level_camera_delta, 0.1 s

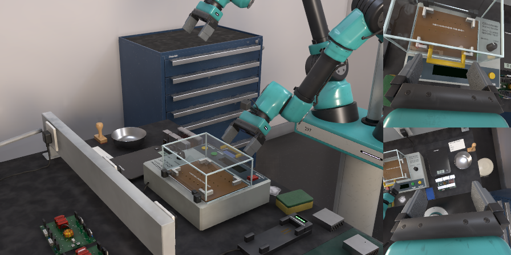R 12 321 1591, -56 79 -26, -52 -9 85, 94. L 138 596 1247, -62 66 -43, -57 -1 82, 94. Camera 761, 0 40 92, 100 0 0

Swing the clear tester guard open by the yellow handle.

R500500500 L489511492500500500500
